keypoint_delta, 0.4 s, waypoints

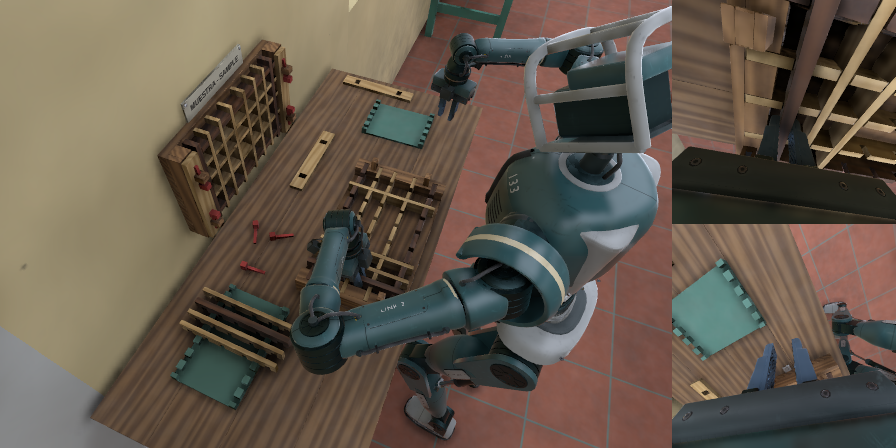R 333 867 1027, 0 100 0, 79 0 -62, 22. L 71 977 539, 25 96 -10, 38 0 92, 13. Base. Camera 1039, 1 81 59, 100 -1 0

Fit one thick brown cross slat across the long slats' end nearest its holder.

R500500499500500502500500502 L500513500495501488505501512 B500500500
